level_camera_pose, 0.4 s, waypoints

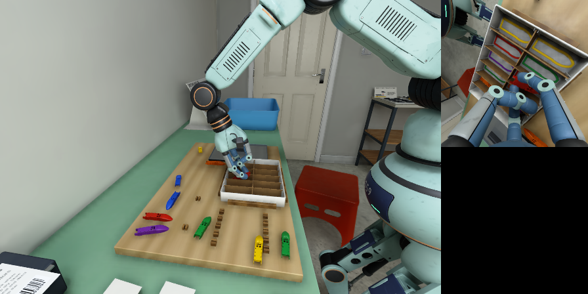R 72 309 549, 45 89 -8, -87 45 19, 23, tips 0 27 106, 13 7 150, -15 8 150. Base. Camera 1181, -1 39 92, 100 2 0
R518577387545589492413545519023t500500500i500500500m500500500 B500500500

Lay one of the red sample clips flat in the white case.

R518577387545589492413546518030t500500499i504503500m496502500
